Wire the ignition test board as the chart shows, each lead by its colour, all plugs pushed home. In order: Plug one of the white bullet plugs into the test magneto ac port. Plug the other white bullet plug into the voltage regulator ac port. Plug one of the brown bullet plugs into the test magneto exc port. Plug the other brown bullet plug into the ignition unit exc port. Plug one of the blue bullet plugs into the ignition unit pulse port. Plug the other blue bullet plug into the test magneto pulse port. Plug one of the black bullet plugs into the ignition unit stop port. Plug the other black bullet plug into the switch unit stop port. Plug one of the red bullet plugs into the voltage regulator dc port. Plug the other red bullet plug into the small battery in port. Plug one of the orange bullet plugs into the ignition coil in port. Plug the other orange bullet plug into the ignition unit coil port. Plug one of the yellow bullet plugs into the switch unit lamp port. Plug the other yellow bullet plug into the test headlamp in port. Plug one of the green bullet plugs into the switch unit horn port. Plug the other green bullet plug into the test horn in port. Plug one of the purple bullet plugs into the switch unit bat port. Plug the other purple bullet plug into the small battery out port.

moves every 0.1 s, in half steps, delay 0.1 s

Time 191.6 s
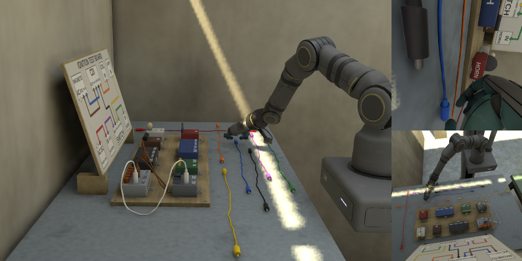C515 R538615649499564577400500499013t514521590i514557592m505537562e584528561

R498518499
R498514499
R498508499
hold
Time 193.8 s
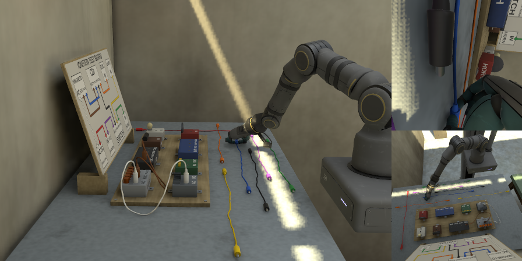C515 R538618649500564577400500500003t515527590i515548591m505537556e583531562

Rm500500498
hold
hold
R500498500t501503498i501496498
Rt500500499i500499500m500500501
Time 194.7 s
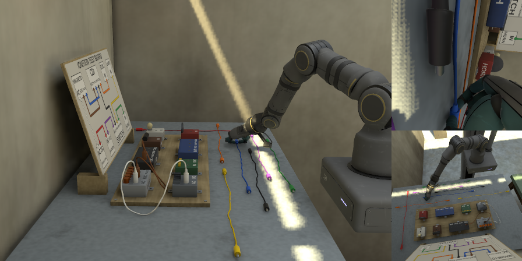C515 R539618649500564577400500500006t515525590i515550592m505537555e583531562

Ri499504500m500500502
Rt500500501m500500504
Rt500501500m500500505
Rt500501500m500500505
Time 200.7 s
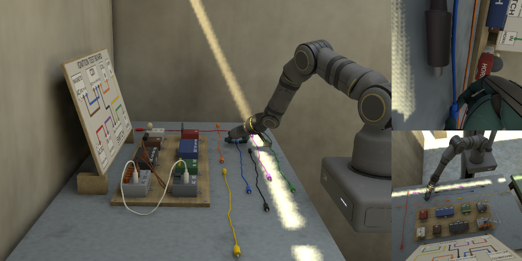C515 R538618649500564577400500500010t515523591i515553592m505537554e582530562

Rm500500505
Rm500500503
Rm500501502
hold
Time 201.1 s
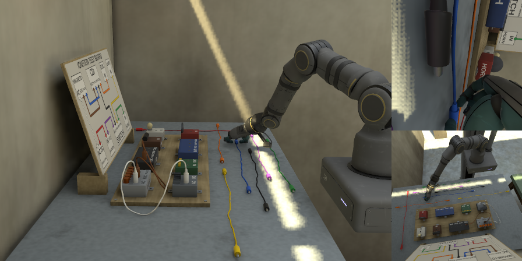C515 R538618649500564577400500500012t514522591i514557591m505537562e582530562

Rm500500501
R500494500
R500486500
R500478500
R500470500
R498466499
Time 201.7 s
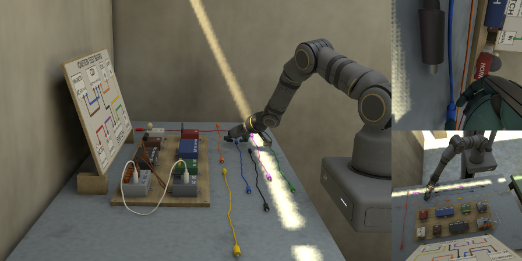C515 R539616649500564577400500500012t514522591i514557591m505536562e583529561

R498468499
R498476499
hold
hold
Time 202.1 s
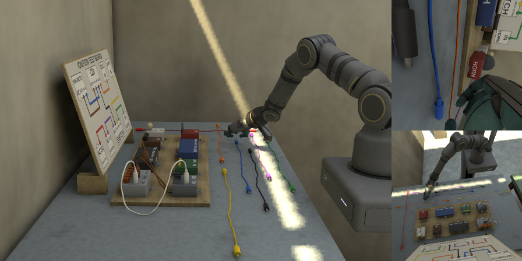C515 R538612649500564577400500500012t514522591i514557591m505536562e584526560

hold
R500498500
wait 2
R501508498499502502500
R503518499
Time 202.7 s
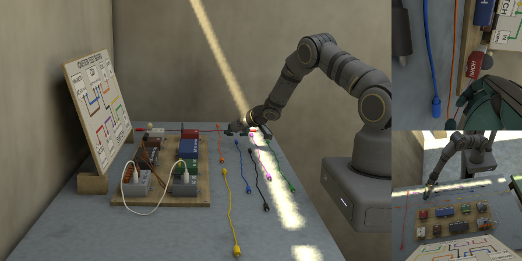C515 R539611649500564577400500500012t514522591i514557591m505536562e584526560

R503526499499504502500
R502530501
R500526500
R498522499500502500500
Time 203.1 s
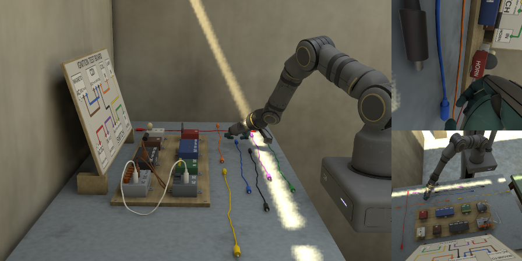C515 R539615649501564576400500502012t514522591i514557591m505536562e583528561

R498516499
R498512499
hold
hold
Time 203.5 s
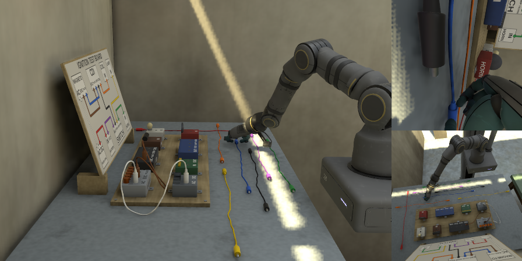C515 R539617649501565576400500502012t514522591i514557591m505536562e582530561

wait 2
Rt500503500i500498501
R500502500t501505500i501495501
Ri501495500
Ri501494500
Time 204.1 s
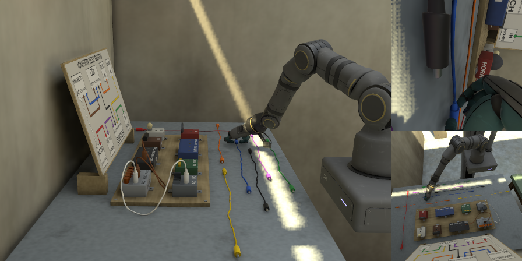C515 R539618649502565576400500502009t514524591i515555592m505536562e582530561

Ri500494500
Rt500501500i500495500
Rt500499499i500498498
Rt500505497i501494496m500500498
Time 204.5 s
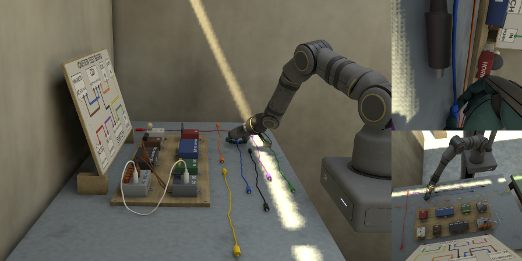C515 R539618649501564576400500502004t515526591i515549593m505536562e582531561

Rt501510494i502490493m500500497
hold
Rt500505498i501495497m500500497
hold
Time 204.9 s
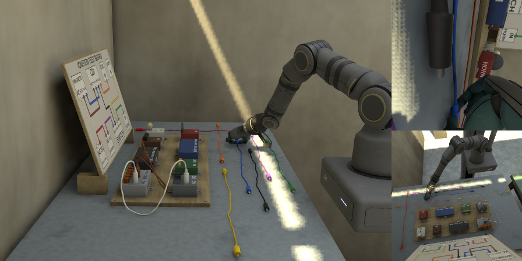C515 R539618649502565576400500502003t515527590i515548591m505536560e582531561

Rt501503499i501496498
Rt500501499i500499499m500500501
Rt500499500i500501500
R499498497t500499500
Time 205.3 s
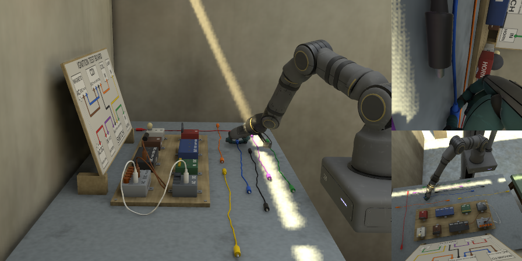C515 R539618649502565576400500502003t515526590i515548591m505536558e582531561

Rt500498500i500502500
Rt500497500i500502500
R500498500i500502500
Rt499499500i499504500m500500502
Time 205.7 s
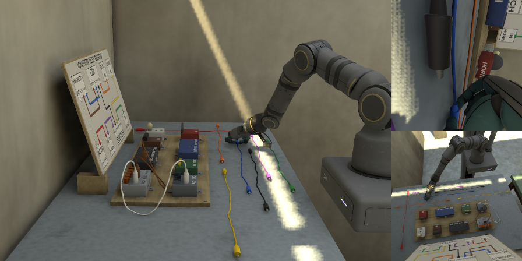C515 R539618648502565576400500502007t515524590i515551591m505536559e582530561

Rt500501500
Rm500500503
Rt500501501
hold
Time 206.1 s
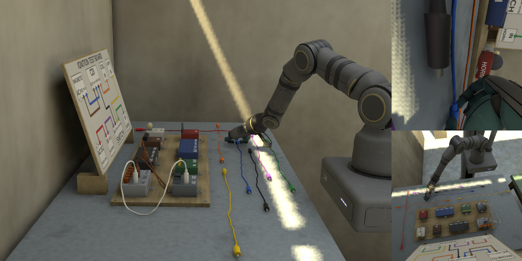C515 R539618649502565576400500502009t515524590i515555592m505536562e582530561

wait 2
Rt500505500i500495500
hold
Ri500495500
Rt500499500i501495500
Rt501502497i501495497m500500499
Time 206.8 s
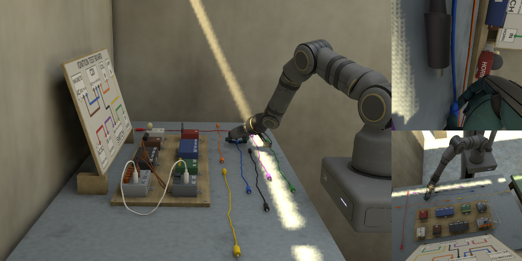C515 R539618649502565576400500502003t514528591i515551592m505536562e582530561

Rt501508495i502491494m500500497
Rt502514492i503488492
Rm500500497
R498500499t502515492i503487492m500500497
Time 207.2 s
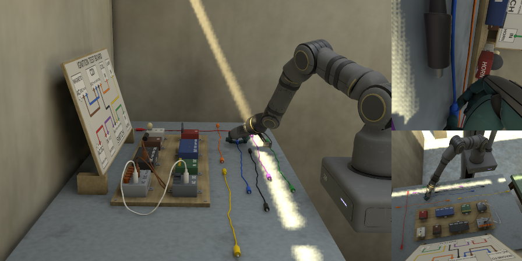C515 R539618649502565576400500502003t515527590i515549591m505536560e582530561

hold
Rm500500497
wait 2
Ri503486492m500500498
hold
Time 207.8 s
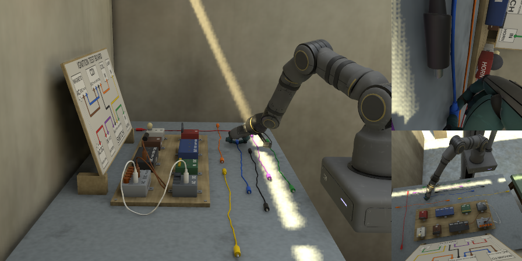C515 R539618649502564576400500502003t515528590i515549591m506536555e582530561

hold
R500500500m500501499
R500498500
R500494500
R500488500
